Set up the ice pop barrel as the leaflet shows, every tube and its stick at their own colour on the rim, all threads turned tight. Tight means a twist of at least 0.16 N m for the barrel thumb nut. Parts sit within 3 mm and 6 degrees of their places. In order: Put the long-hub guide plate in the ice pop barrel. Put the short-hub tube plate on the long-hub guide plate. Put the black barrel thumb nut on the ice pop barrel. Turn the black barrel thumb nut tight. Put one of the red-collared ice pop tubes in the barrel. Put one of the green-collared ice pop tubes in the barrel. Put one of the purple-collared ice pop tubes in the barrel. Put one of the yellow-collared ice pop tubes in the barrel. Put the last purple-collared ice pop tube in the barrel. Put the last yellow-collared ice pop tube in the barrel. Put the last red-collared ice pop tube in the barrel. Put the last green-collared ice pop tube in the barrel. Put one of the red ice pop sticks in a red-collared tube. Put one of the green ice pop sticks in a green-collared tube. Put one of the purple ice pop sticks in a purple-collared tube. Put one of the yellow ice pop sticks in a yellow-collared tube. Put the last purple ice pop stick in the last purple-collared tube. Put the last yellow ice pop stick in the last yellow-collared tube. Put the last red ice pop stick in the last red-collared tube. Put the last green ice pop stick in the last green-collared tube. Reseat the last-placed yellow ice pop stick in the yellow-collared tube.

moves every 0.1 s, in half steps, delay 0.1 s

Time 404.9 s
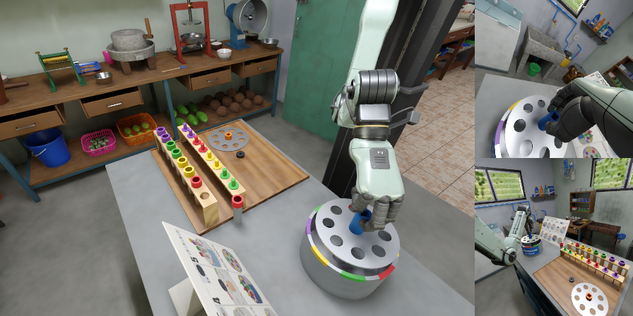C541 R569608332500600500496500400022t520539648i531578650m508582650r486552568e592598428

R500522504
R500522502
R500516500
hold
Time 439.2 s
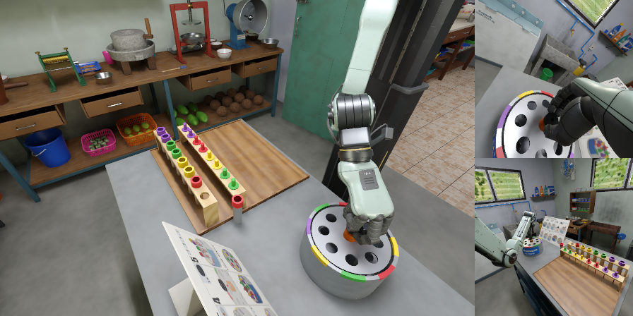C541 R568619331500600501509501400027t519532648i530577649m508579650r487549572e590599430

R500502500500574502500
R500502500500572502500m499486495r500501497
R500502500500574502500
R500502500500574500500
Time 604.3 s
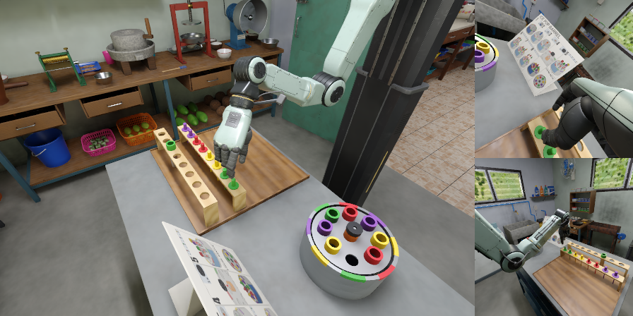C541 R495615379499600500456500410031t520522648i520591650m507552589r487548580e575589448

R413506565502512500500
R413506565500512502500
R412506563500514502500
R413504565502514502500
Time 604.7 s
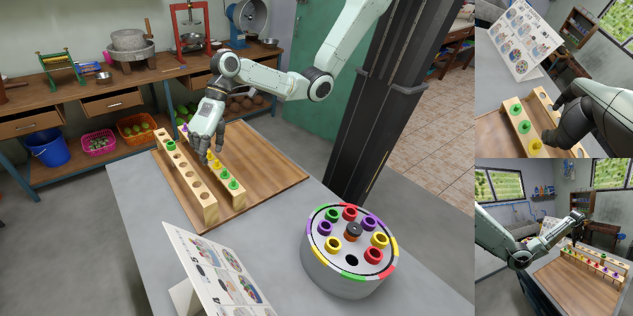C541 R476616394500600499448499414031t520522648i520591650m507552589r487548580e565586451

R413504565502512500500
R413504565500512500500
R413504565500514502500
R414504563500514502500
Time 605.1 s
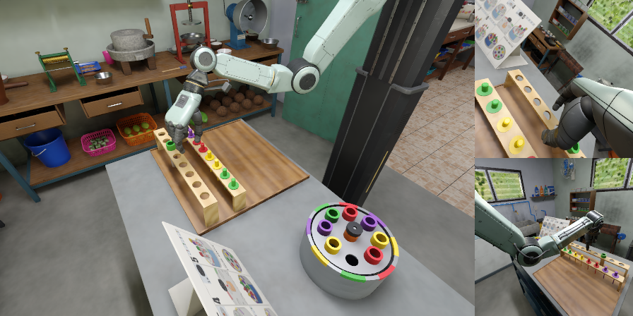C541 R456617409501600500440500420031t520522648i520591650m507552589r487548580e553580454

R420508560500512502500
R428514554500510502500
R449518536502508502500
R475518516
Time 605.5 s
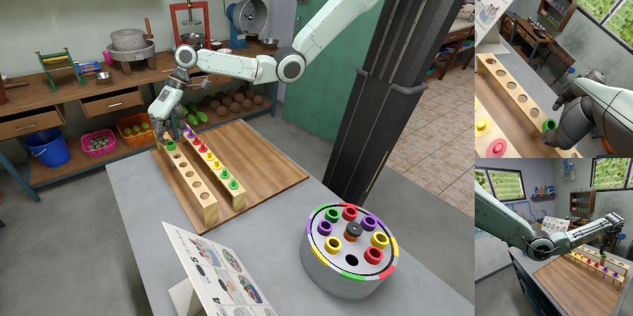C541 R440620422501600500434500425031t520522648i520591650m507552589r487548580e541572458

R494514502500502502500
hold
hold
hold
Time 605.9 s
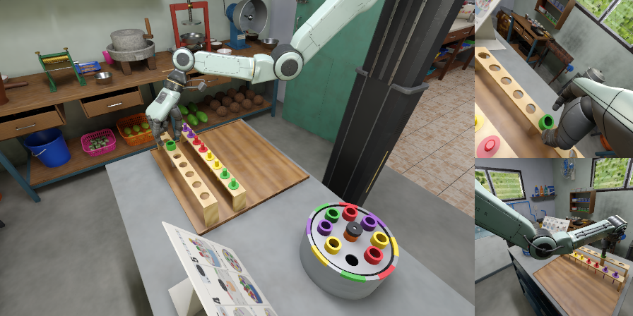C541 R438622423501600500433500426031t520522648i520591650m507552589r487548580e539570459

R500502500
R500512500t500503500i500496500
R502522498t500505500i500495500
R502524498i500495500
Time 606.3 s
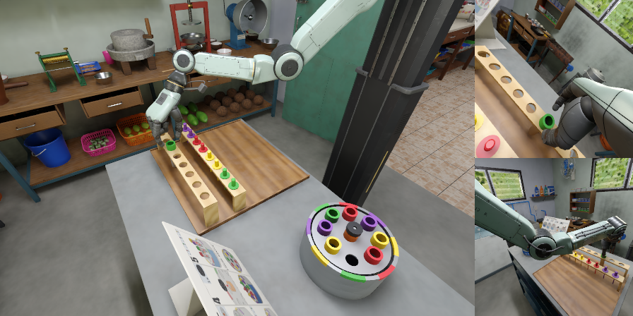C541 R438624423500600500432500426028t520523648i520589650m507552589r487548580e540570459

R502520500t500504500i500495500
R500512500t500503500i500495500
R500506500t499503500i500494500
R500502500t499503500i500494500
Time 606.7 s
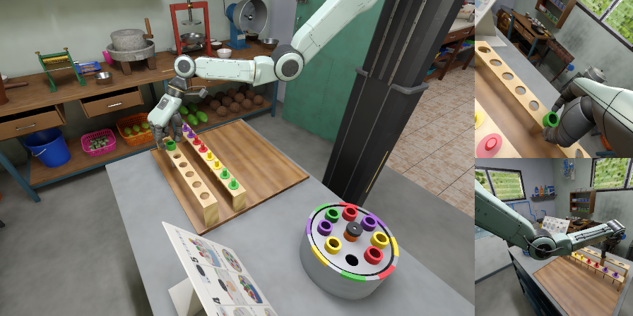C541 R438628423500600500433500426021t520528648i520584650m507552589r487548580e540571459

Rt500503500i501494500
Rt500504500i500497500
Rt500504500i500499499
R500498500t500502500i500495499
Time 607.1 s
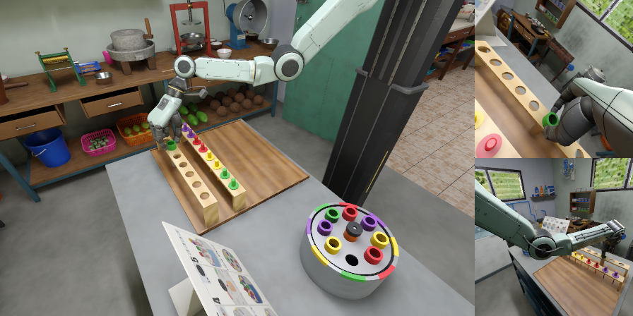C541 R438628423500600500433500426017t519530649i520580651m507552589r487548580e540570459

R500484500t501505499i501490498m500501497r500500497
R500462500t501509498i502487497m501500496r500500496
R500432500m501500496
R500408500t501511497m500500496r500500497
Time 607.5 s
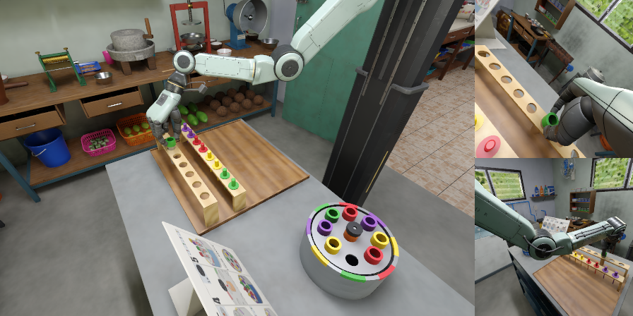C541 R438622423500600500433500426016t519530649i521578650m508552586r487549577e540571459

R502394500m500500496r500500497
R508396493m500500496r500500497
R532418474t501511498m500500496r500501497
R563446451498500500500m500500496r500501497
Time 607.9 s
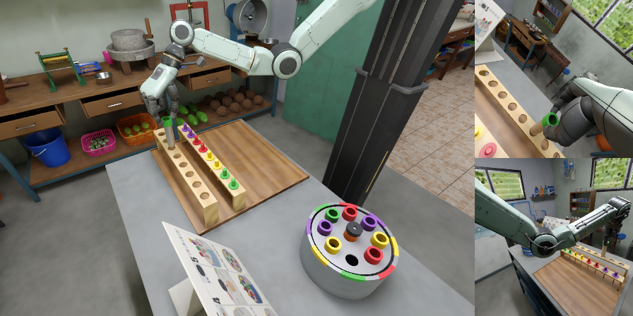C541 R439600422499600500432499426015t519530648i521578650m508552581r487549573e538569458

R581468436
R587482433498500498500m500501497r500501497
R587490431498500498500
R585496433498500498500
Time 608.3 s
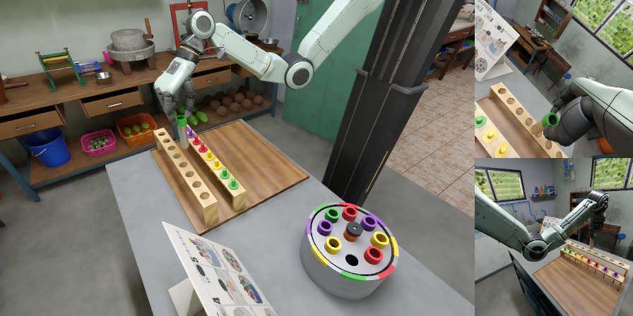C541 R457594408499600498432498427016t519530649i521578650m508553577r487550569e547576453

R585498433496500498500m500501499r500501498
R585498433
R587496433496500498500
R587498433
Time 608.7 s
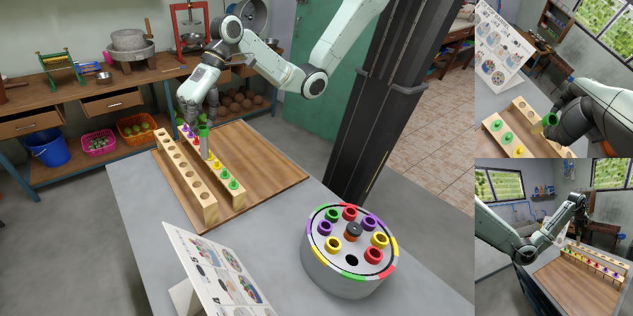C541 R476593393498600496432496427016t519530649i521578650m508554576r486551567e559582448

R587498433498500500500
R585496433496500500500
R585496435
R585498435498502500500
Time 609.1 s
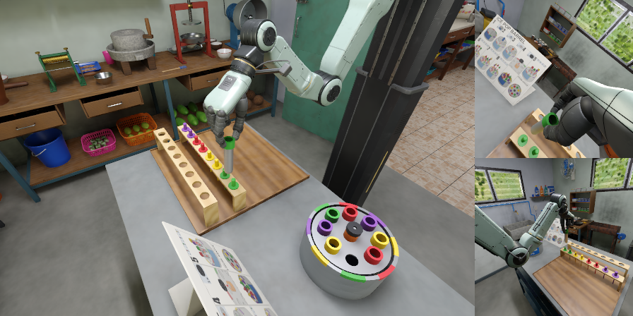C541 R495592377498600493431494428016t519530649i521578650m508554576r486551567e571587445

R585498433496502500500
R585496433
R585496435496500498500
R585498435
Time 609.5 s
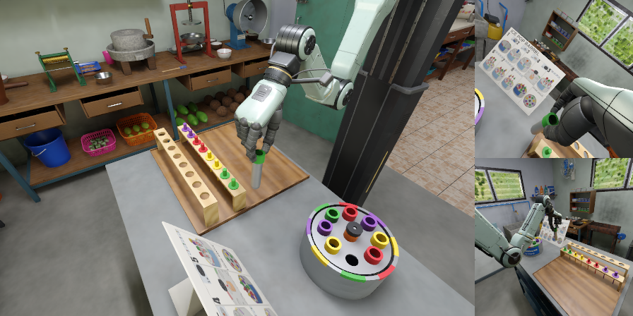C541 R514591362497600491430492429016t519530649i521578650m508554576r486551567e580589441

R583498436496500500500
R583496434
R585496433496500500500
R585496433
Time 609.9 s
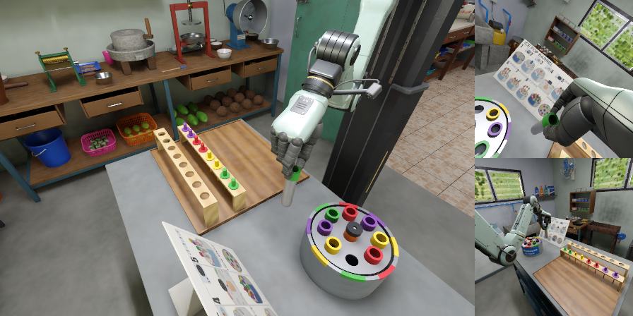C541 R532591347497599489430490429016t519530649i521578650m508554576r486551567e587590437

R585498435496500500500
R585500435
R585508435496500500500
R582516438
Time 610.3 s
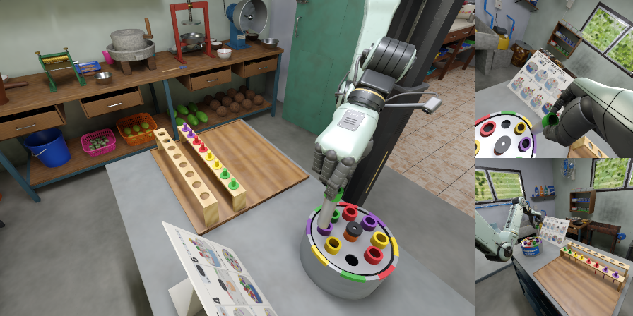C541 R551591332496599487430488430016t519530649i521578650m508554576r486551567e593589431

R568532449
R551544462498500500500t502512498i501490498r500501500
R527540480
R508526495498500498500
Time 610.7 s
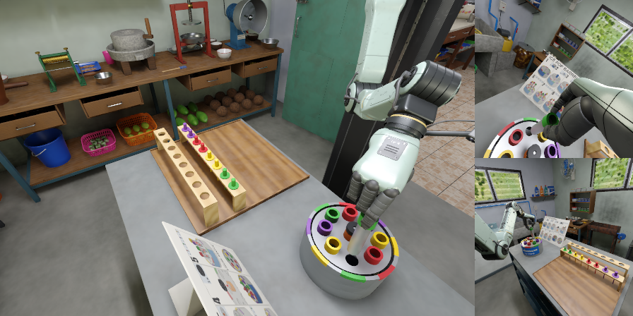C541 R565598321495599486430487430016t520531649i521578650m508554576r486552567e599588427

hold
R498502502
hold
hold
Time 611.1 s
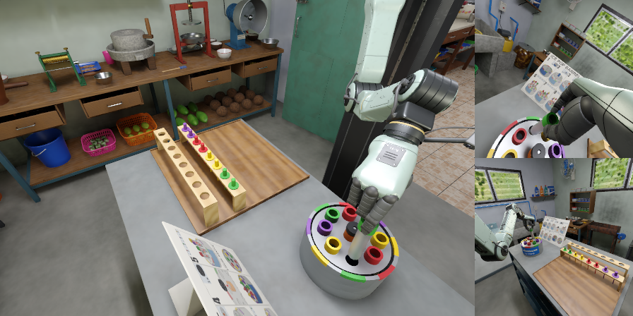C541 R565601321496599485430487430016t520531649i521579651m508554576r486552567e600588429

hold
hold
hold
R498508494
R497516490
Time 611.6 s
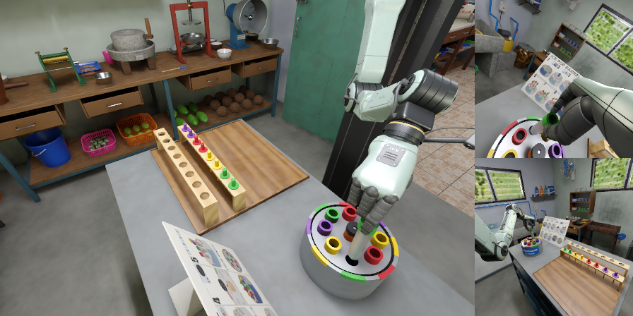C541 R565601321496599485430487430016t520531649i521579651m508554576r486552567e600588429

R499520492
R500518496
R500512502
R500504502500500500500
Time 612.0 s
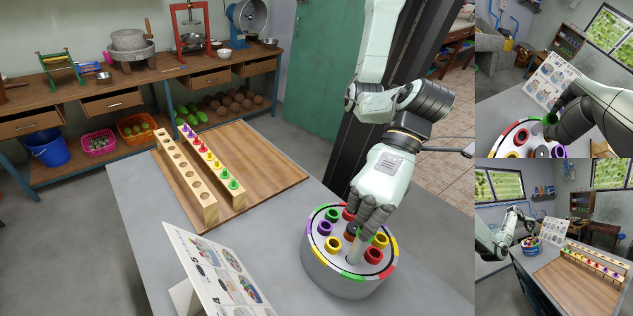C541 R565605319496599486430487430016t520532649i521579651m508554576r486552567e600589429

R498506494506500500500
R497510484514500497500
R494510476520500495500
R494508476522500494500
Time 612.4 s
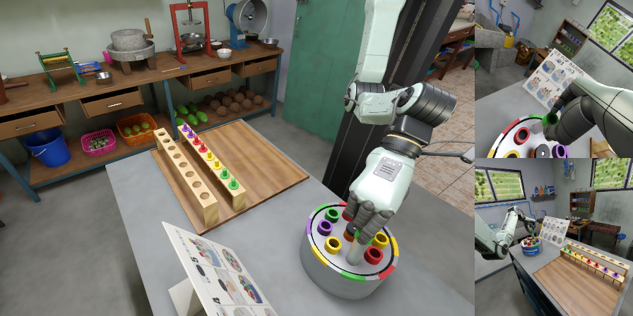C541 R565607318497600490429491430016t520532649i521579651m508554576r486552567e599587426

R497502486
R500498498504500500500
R500498504
hold
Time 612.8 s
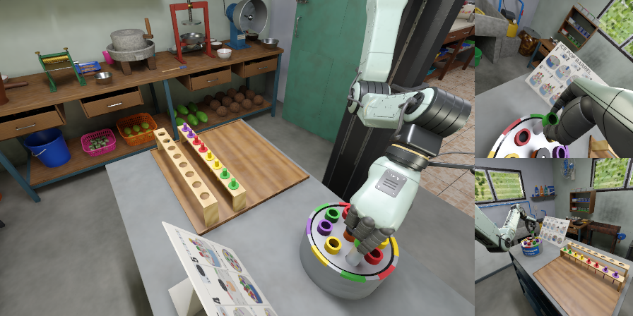C541 R564608315500600501429501429016t520532649i521579651m508554576r486552567e597583418

hold
hold
Rt500510498i501488497
hold
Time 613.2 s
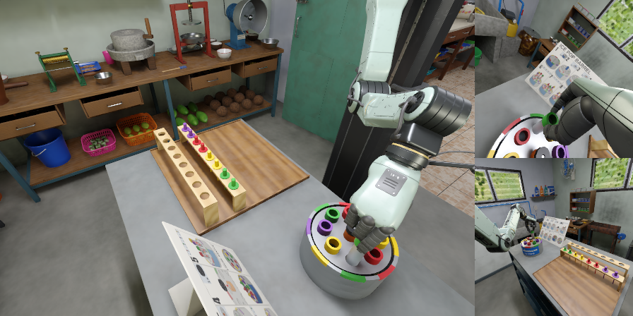C541 R564608316500600501429500429016t520532649i521579651m508554576r486552567e597583418

hold
hold
R500516500
R500536500
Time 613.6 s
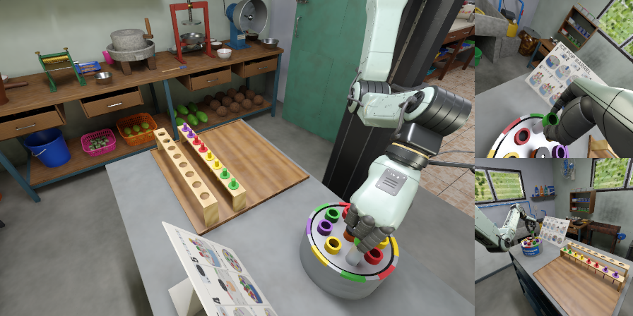C541 R564608316500600501429500429016t519531649i520579650m508554576r486552567e597583418

R500548502
R500548502
R500540500500500500500
R500530500
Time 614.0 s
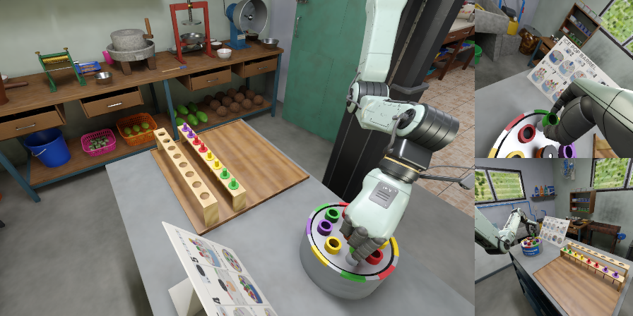C541 R564617316500600501429501429016t519531649i520579650m508554576r486552567e598585421

R500522502
R500514502
R498506500
hold
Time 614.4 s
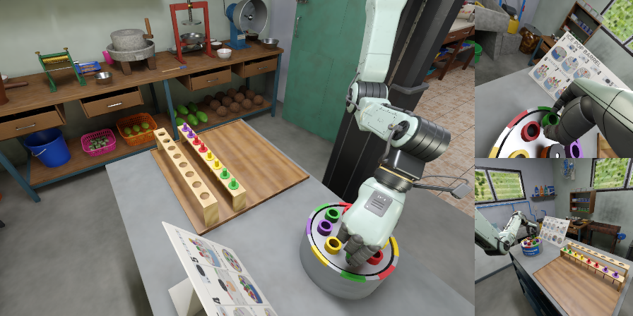C541 R564622316500600501429501429016t519531649i520579650m508554576r486552567e598585422

hold
R500498500
R500492502
R500492502
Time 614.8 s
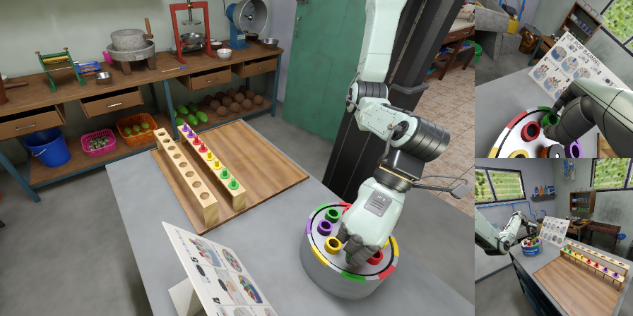C541 R564622316500600501429501429016t519531649i520579650m508554576r486552567e598585422

hold
hold
hold
hold
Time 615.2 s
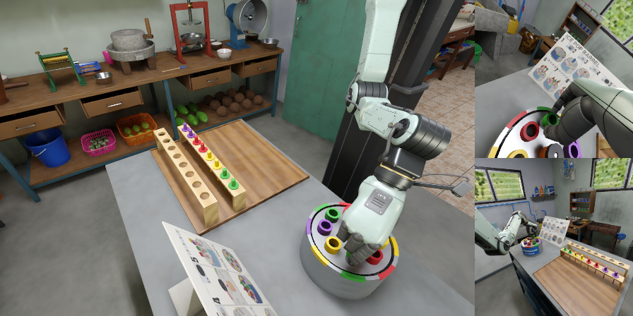C541 R564621316500600501429501429016t519531649i520579650m508554576r486552567e598585422

hold
R500498500
hold
hold
hold
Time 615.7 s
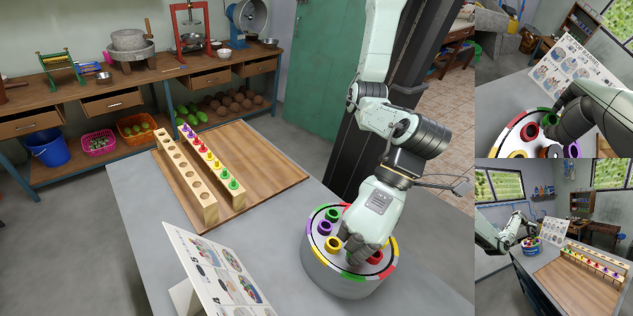C541 R564621316500600501429501429016t519531649i520579650m508554576r486552567e598585422

R500500498502500502500
R500502498
R502508498
R500512500
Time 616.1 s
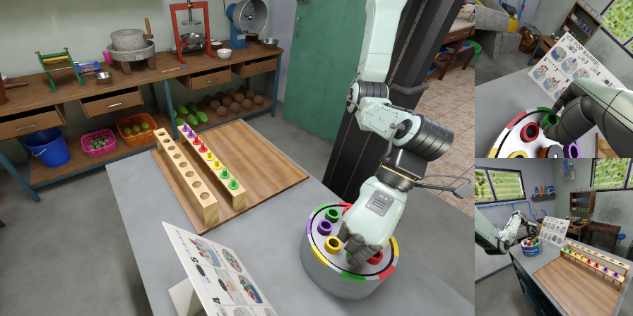C541 R564621316499600502429501429016t519531649i520579650m508554576r486552567e598585421

hold
hold
hold
R500496500
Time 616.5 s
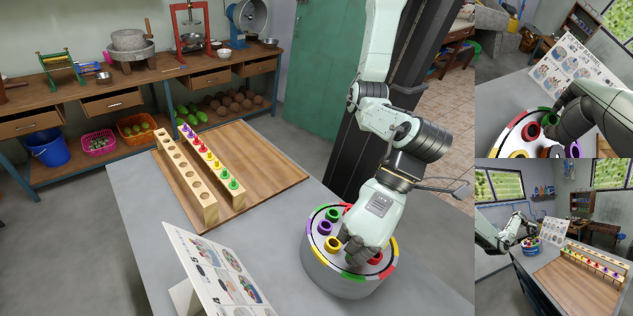C541 R564622316499600502429501429016t519531649i520578650m508554576r486552567e598585421

R500490500
hold
R500496502
hold
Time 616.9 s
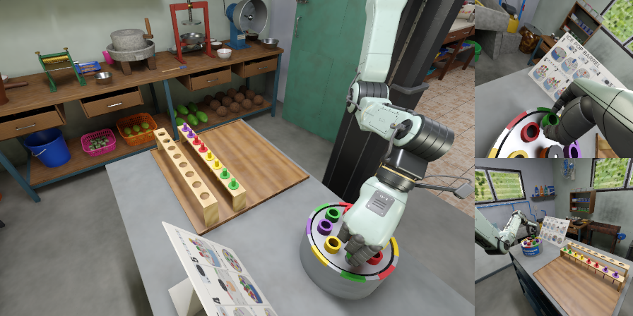C541 R564621315499600502429501429016t519531649i520578650m508554576r486552567e598585421

hold
hold
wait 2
R500502500
R498504500
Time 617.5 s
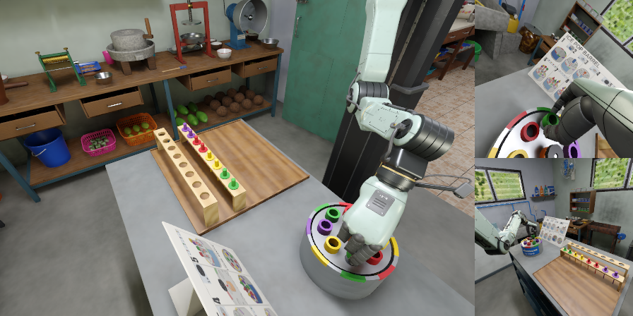C541 R564621316499600502429501429016t519531649i520578650m508554576r486552567e598585421

R498508500
R500512500
hold
R500504502
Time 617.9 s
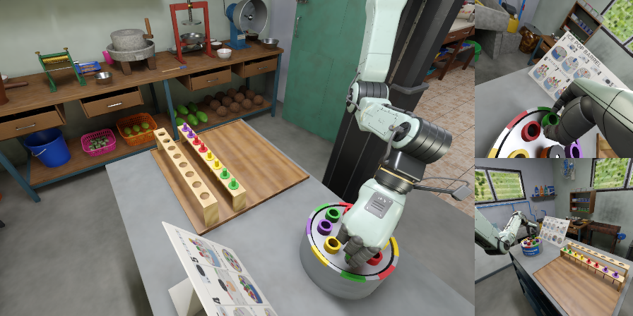C541 R564622315499600502429501429016t519531649i520578650m508554576r486552567e598585421

hold
hold
R500492502
R500478502
R500464500
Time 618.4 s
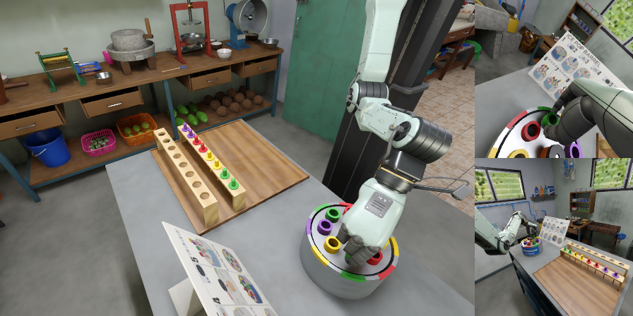C541 R564622316499600502429501429016t519531649i520578650m508554576r486552567e598585421

R500458498
R500460498
R500466500
R500480500
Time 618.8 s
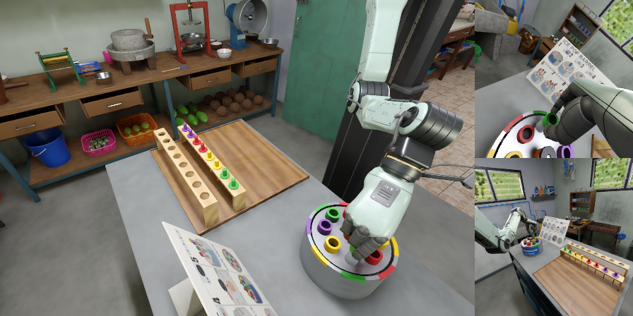C541 R564613316499600502429501429016t519531649i520578650m508554576r486552567e598584419

hold
hold
hold
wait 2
R500528502
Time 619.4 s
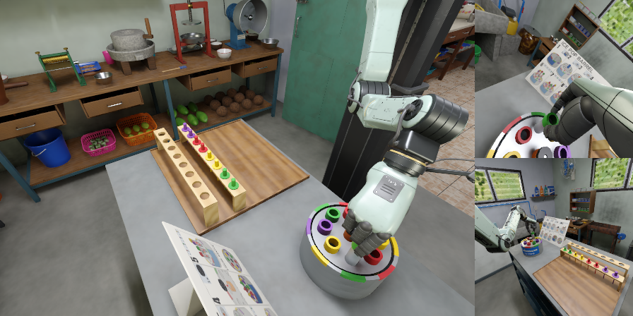C541 R564611316499600502429501429016t519531649i520578650m508554576r486552567e598583418

R500552502498500500500
R498550502
R498532500
R500522502
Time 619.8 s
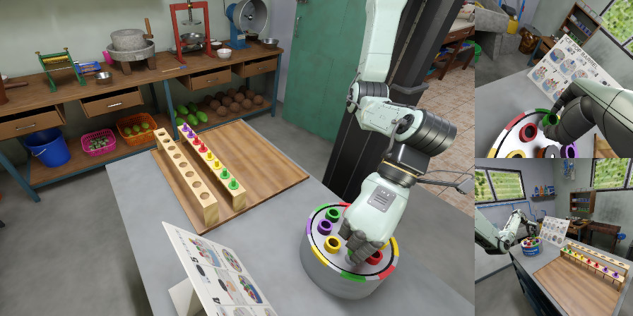C541 R564619316499600502429500429016t519531649i520578650m508554576r486552567e598585421

R500514502
R500508500
hold
hold
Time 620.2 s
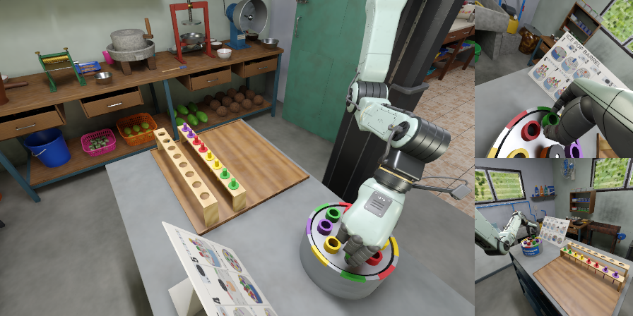C541 R564622316499600501429500429016t519531649i520578650m508554576r486552567e598585422

R500498502
R500492502
R500492500
hold
